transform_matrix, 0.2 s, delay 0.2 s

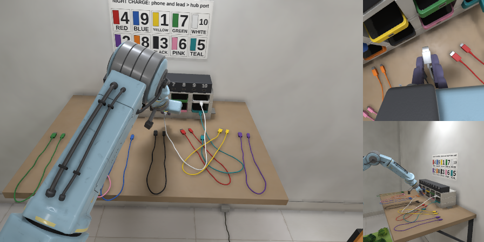R 780 95 83, 60 8 -79, 13 -99 -1, 15. Camera 15 -242 609, 78 27 -56, 36 -93 5
matrix: 0.787 0.126 0.603 0.780 0.096 -0.992 0.082 0.095 0.609 -0.007 -0.793 0.083; gripper: 0.015

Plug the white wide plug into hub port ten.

matrix: 0.759 0.253 0.600 0.817 0.193 -0.967 0.165 0.025 0.622 -0.009 -0.783 0.134; gripper: 0.000
